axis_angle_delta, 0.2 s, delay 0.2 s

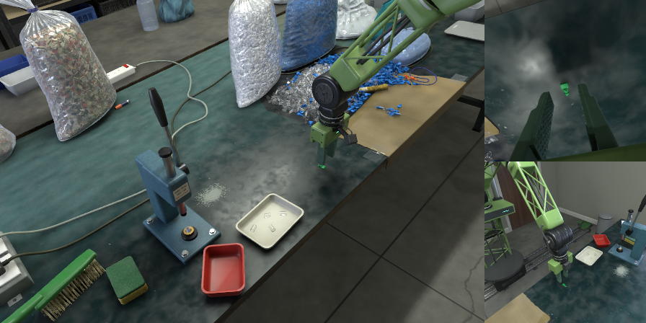R 988 -2 43, 6 1 -100, 0 100 1, 33. Base. Camera 525 690 753, 59 -48 -65, -69 -71 -10

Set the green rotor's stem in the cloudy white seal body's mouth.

position: 0.0 -0.3 -1.2; rotation: -0.82 0.03 0.58 0.9; gripper: 3.5
base: 0.0 0.0 0.0
